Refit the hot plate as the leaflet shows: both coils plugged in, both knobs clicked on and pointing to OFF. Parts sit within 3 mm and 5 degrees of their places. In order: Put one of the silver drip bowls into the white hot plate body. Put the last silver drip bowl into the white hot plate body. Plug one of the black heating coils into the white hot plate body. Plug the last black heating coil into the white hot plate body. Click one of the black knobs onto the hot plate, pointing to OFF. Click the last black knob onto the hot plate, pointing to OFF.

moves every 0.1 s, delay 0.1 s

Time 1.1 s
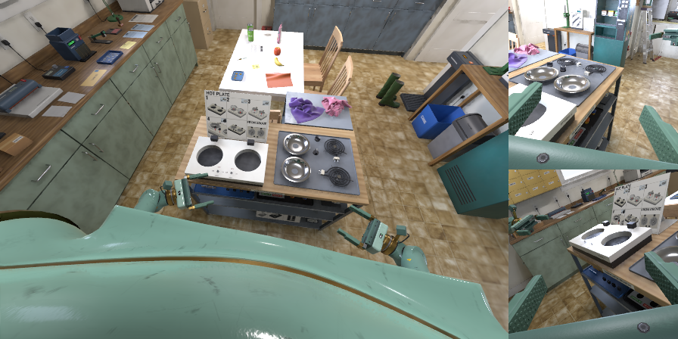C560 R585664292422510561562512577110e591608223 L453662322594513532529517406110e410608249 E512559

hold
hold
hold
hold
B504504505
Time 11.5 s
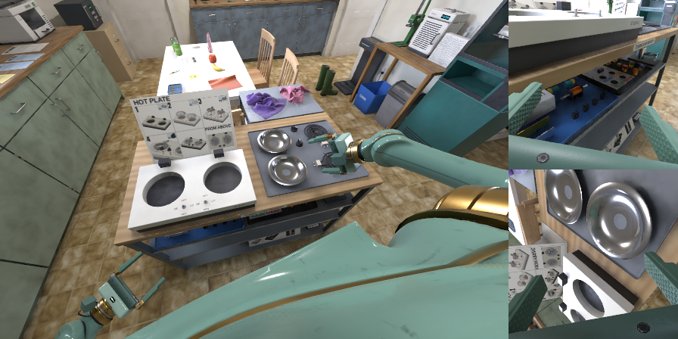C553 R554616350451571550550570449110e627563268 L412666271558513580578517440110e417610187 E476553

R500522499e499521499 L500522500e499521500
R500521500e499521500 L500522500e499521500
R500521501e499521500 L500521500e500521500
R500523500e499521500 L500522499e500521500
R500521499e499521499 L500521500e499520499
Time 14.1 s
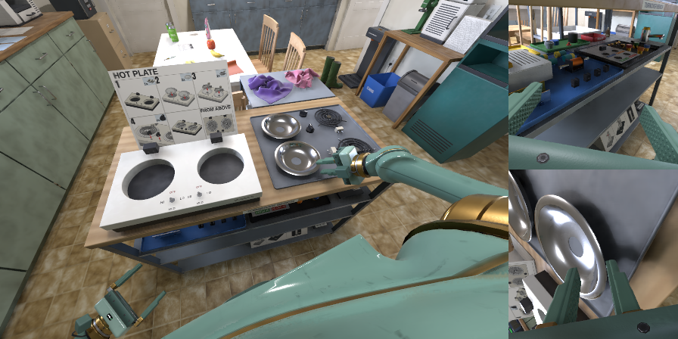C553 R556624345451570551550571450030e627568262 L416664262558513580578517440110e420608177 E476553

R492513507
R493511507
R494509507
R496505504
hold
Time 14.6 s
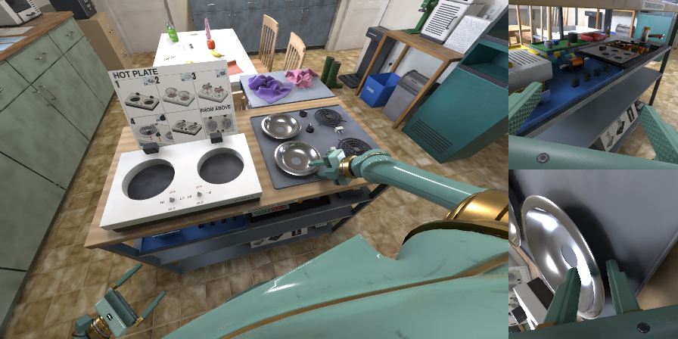C553 R553629348451570551550571450030e625572267 L416664262558513580578517440110e420608177 E476553

hold
R499502500500500500470
hold
hold
hold
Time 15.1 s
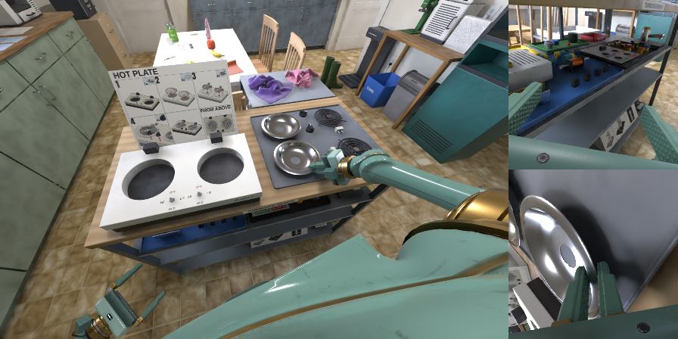C553 R552630348450570551549571450011e624572266 L416664262558513580578517440110e420608177 E476553

R501500499499500500500
Re496510493
Re490522487
R500501500e487526485
Re486525487
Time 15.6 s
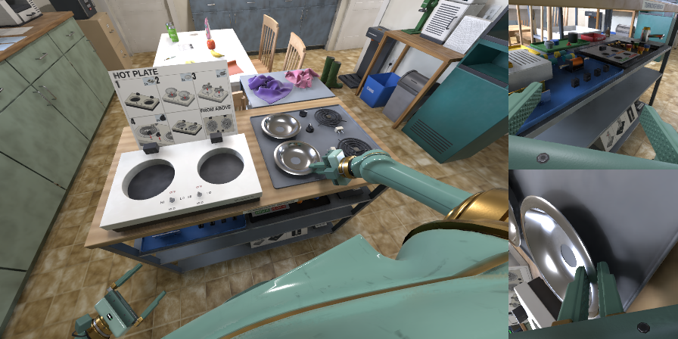C553 R553630348450570551549571450011e621579262 L416664262558513580578517440110e420608177 E476553

R499494500500499499500e492514492
R499485499500497500500e501498500
R499475499500494500500
R498467498500492500500
R490465498500492500500
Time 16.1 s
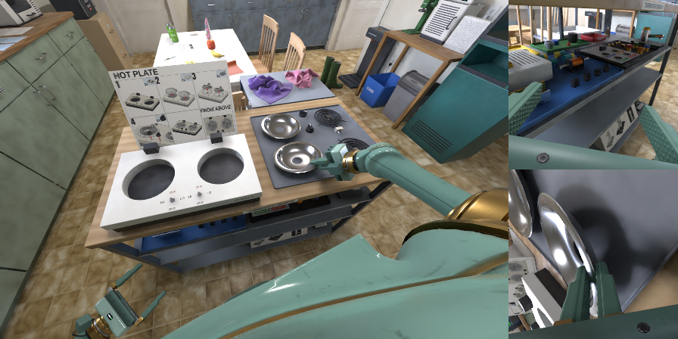C553 R552622348447570548552572453009e621580261 L416664262558513580578517440110e420608177 E476553

R480465497501492501500
R469468495501491501500
R460471494501491501500
R453475494501491502500e496487537
R451480493501491502500e491491539
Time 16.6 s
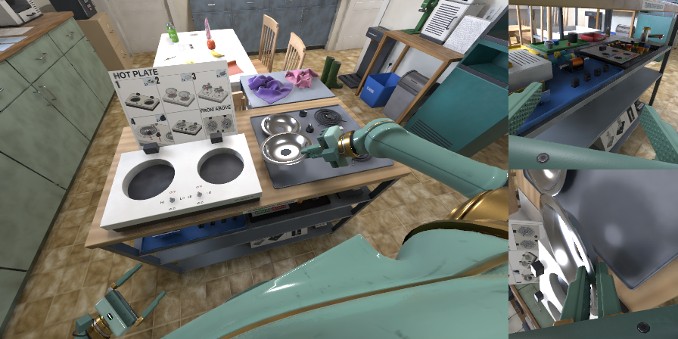C553 R534604345439569539558573464008e624568277 L416664262558513580578517440110e420608177 E476553

R450484492501491502500e484502537
R449488492501491502500e475520532
R448492492501491502500e466535528
R445495491501491502500e459539526
R444497491501491502500e454536525
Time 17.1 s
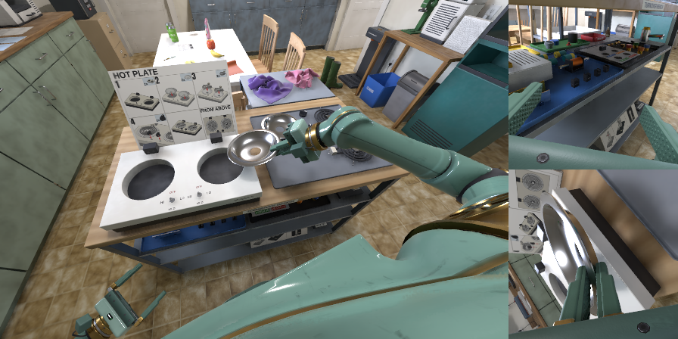C553 R507599341432567530562574474008e608578294 L416664262558513580578517440110e420608177 E476553

R444497491501491502500e452530523
R446497491500491503500e452524520
R445497491500491502500e451520519
R446498491501491502500e451516516
R446497491501491502500e450512514
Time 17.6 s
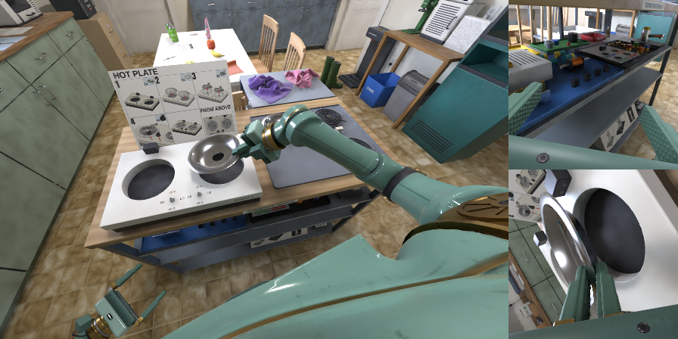C553 R479599336426565518563576485008e582591305 L416664262558513580578517440110e420608177 E476553

R447498491501492502500
R447499491500492502500
R447501491500491502500
R446502491500491502500
R447503491501492503500e452502499
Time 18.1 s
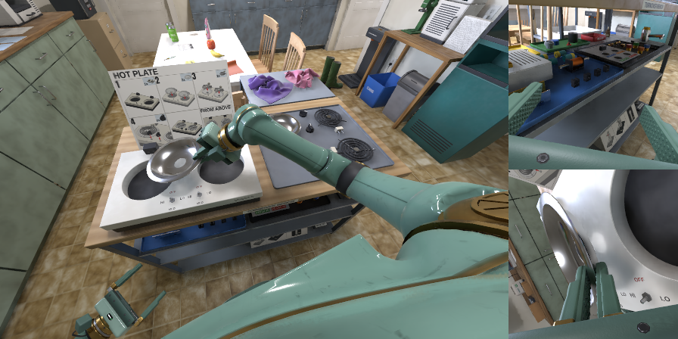C553 R453599332423564507564577494008e561593310 L416664262558513580578517440110e420608177 E476553

R449504491501492503500e454501496
R455505491500493502500
R464504494500495502500
R479503496500497501500
R492501498
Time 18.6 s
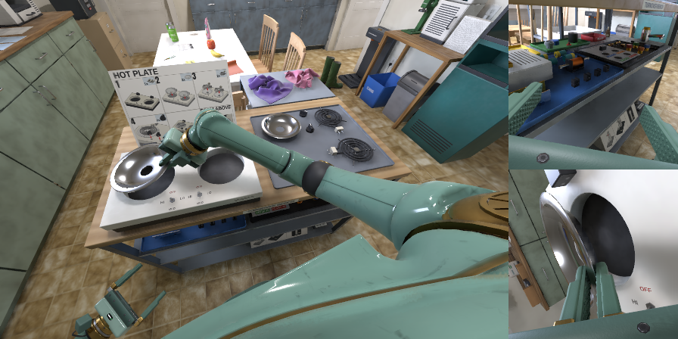C553 R429602328422562497562578503008e538591309 L416664262558513580578517440110e420608177 E476553

R499499500500500501500
R500499500
hold
R500507499
R501517499500501501500
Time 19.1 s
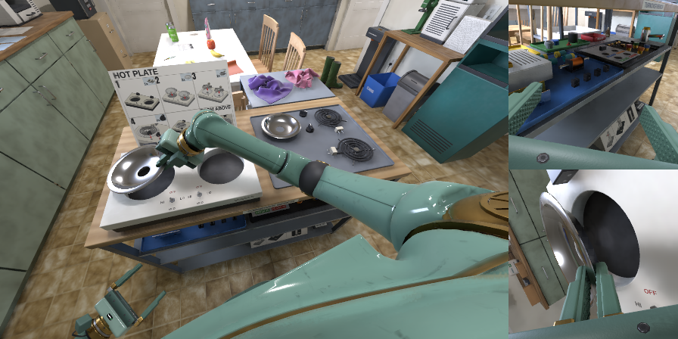C553 R429603328421562497562579503008e537591309 L416664262558513580578517440110e420608177 E476553

R501521500
R501518500500501501500
R501514500
R502511500
R502507500
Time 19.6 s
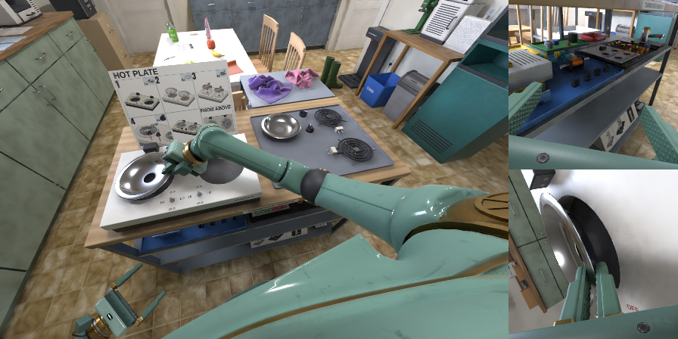C553 R429612328421561498561579502008e539595305 L416664262558513580578517440110e420608177 E476553

hold
hold
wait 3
R500498499
hold
hold
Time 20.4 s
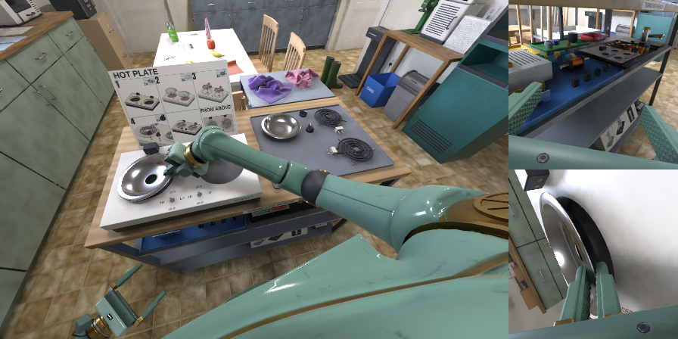C553 R429613328421561498561579502008e539595305 L416664262558513580578517440110e420608177 E476553

R500500500500500500515
R500500500500500500506
hold
R501499500500500495497
R502500500500500487500
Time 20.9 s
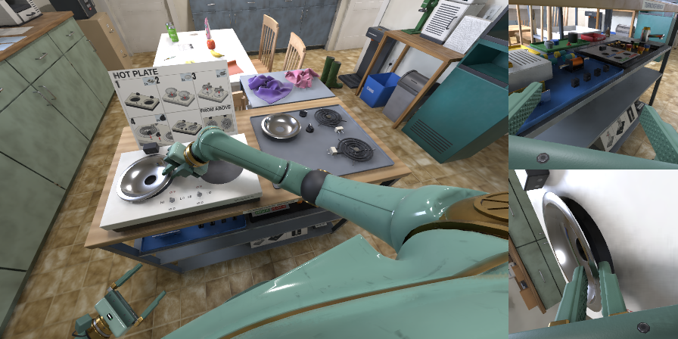C553 R429613328423563498563577502019e538594306 L416664262558513580578517440110e420608177 E476553

R502500499501500482500
R502500499501500480504
R504499500500500482500
R505498500500500485500
R507499500500500490500
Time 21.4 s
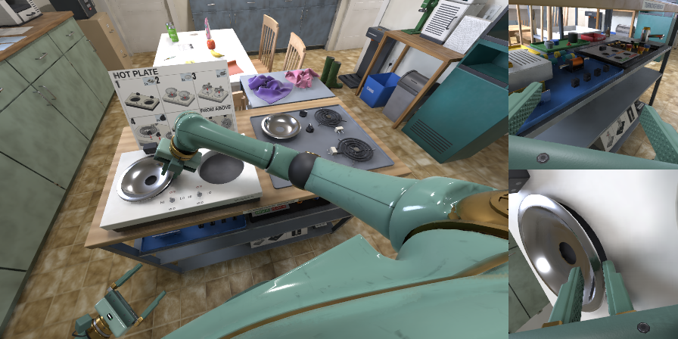C553 R431613328446584499584554502023e529584312 L416664262558513580578517440110e420608177 E476553

R509498500500500496507e501499501
R511490501500504500500
R511479501500510501500
R514475505500515502500
R520479511500518503500
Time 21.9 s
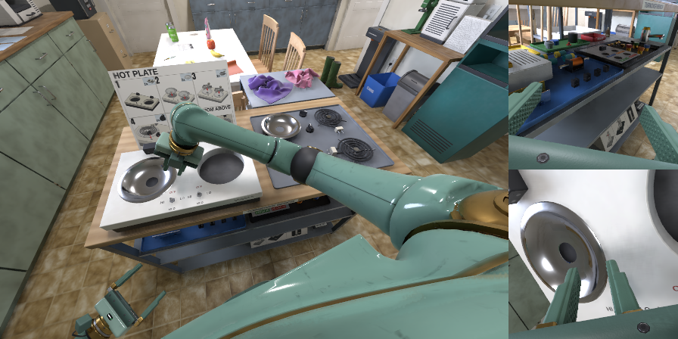C553 R437606329448585506585552491030e533583314 L416664262558513580578517440110e420608177 E476553

R530487518500519503500
R538495523500519503500
R541499525501519503500e535509500
R543500525501519502500e535509498
R543501525501519502500
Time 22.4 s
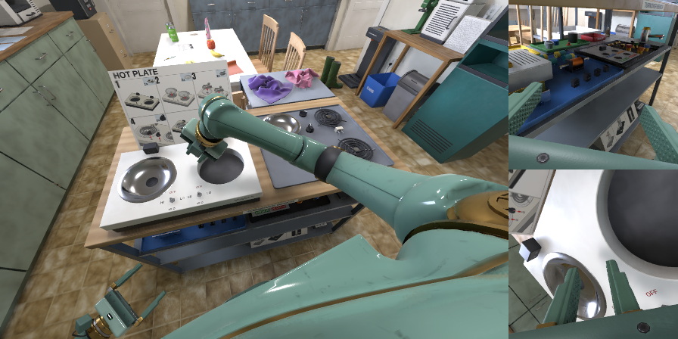C553 R456602341449582526573558463030e550586316 L416664262558513580578517440110e420608177 E476553

R543501526501519502500
R543501527502519502500
R544501526502519502500
R543501525502519502500
R543501525502519502500e526502492
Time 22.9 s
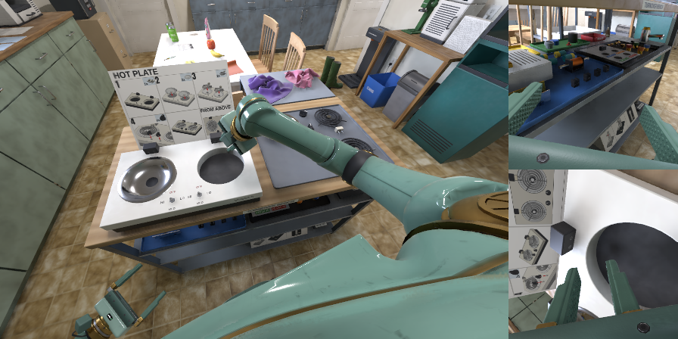C553 R477603354456579543555562444030e565587314 L416664262558513580578517440110e420608177 E476553

R543503525502519501500e524503491
R544505525503519501500
R542508524503519501500
R542510524503520501500
R541512523503519501500
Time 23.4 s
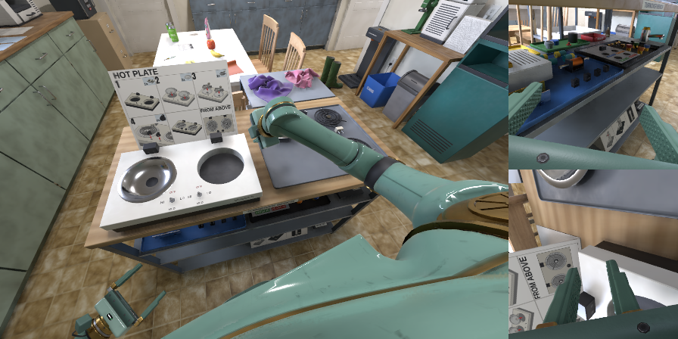C553 R503606369474575561528566431030e580588309 L416664262558513580578517440110e420608177 E476553

R541515522502519500500
R541517522503519500500
R540519521503519500500
R534519517503517500500
R527516513502513500500
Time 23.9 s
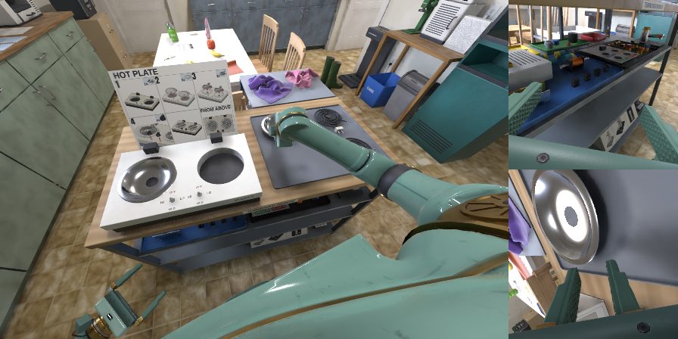C553 R524615380496572570503570429030e586589305 L416664262558513580578517440110e420608177 E476553

R517510508501508500500
hold
hold
hold
hold
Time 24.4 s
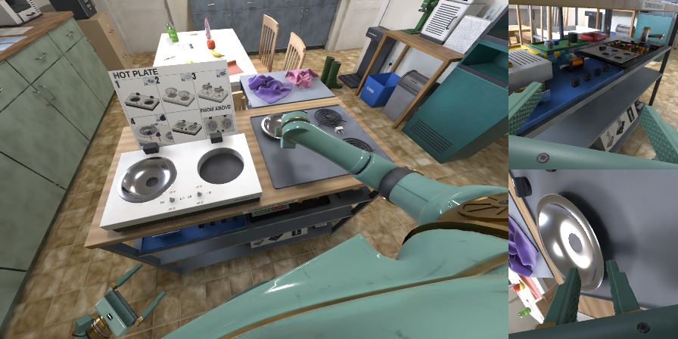C553 R528618382501571571498571429030e587590304 L416664262558513580578517440110e420608177 E476553

hold
hold
R499500500
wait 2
R502510509501501499500
R504519517
R503520517
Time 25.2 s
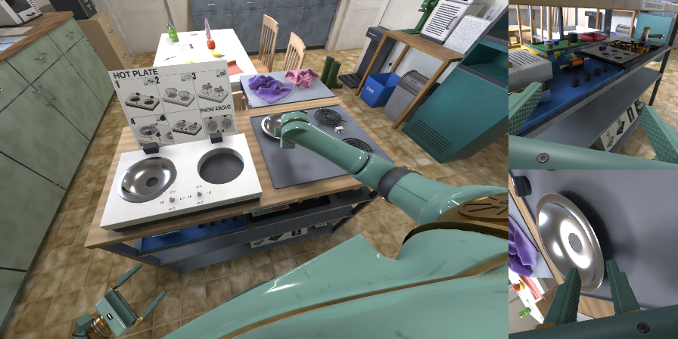C553 R528621385502570571498571430030e585590304 L416664262558513580578517440110e420608177 E476553

R501516513500500500500
R500512511
R501509510
R501506507
hold
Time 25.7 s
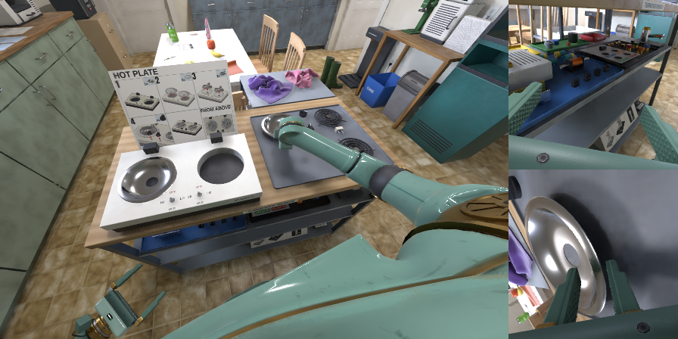C553 R529628392502571571498571429030e582590306 L416664262558513580578517440110e420608177 E476553

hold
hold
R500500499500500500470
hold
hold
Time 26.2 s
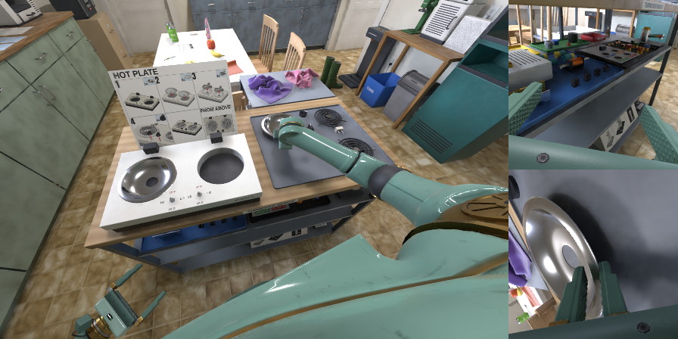C553 R529629392502570571498571430009e582590306 L416664262558513580578517440110e420608177 E476553

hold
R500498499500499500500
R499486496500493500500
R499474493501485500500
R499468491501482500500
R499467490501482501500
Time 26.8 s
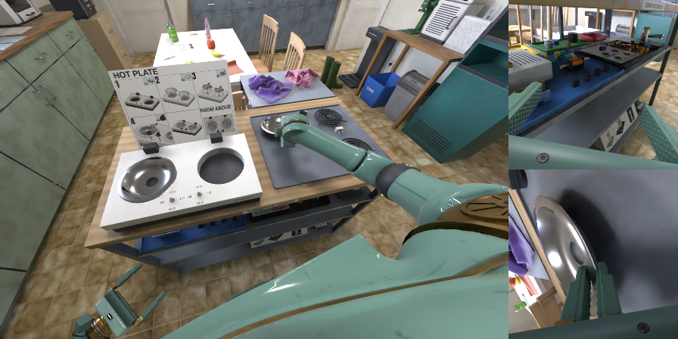C553 R528621390493569572508572431009e590585305 L416664262558513580578517440110e420608177 E476553

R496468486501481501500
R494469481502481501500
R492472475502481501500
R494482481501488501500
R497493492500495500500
